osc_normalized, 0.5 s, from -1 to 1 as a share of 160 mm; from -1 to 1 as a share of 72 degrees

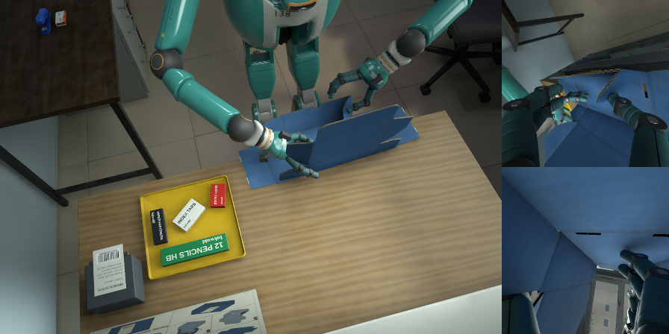R 532 -62 818, 27 78 -57, -96 17 -22, 101, tips 0 -60 146, 12 58 146, -12 58 147. L 394 71 871, 9 -74 -67, 40 64 -65, 66, tips 0 42 146, 12 -41 146, -12 -41 146. Base. Camera 1038 -294 1774, -48 5 -88, 22 97 -6

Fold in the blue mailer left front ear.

[0.000, 0.000, 0.000, 0.000, 0.000, 0.000, -0.59, 0.000, 0.010, 0.000, 0.000, 0.000, 0.000, 0.000, 0.000, 0.000, -0.008, -0.016, 0.000, 0.000, 0.000, 0.000, -0.03, 0.000, -0.003, -0.007, 0.000, 0.000, 0.000, 0.000, 0.000, 0.000, 0.000, 0.000, 0.000]
